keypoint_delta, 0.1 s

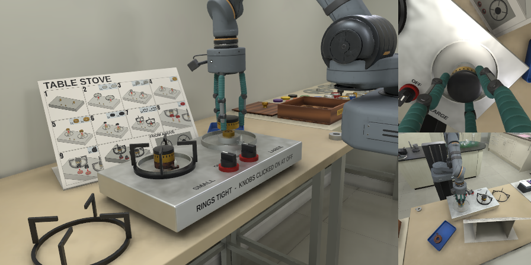R 69 228 906, 0 100 0, -60 0 80, 58. Camera 356, -1 27 96, 100 5 0

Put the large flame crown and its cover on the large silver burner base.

R501509501494500507505500492
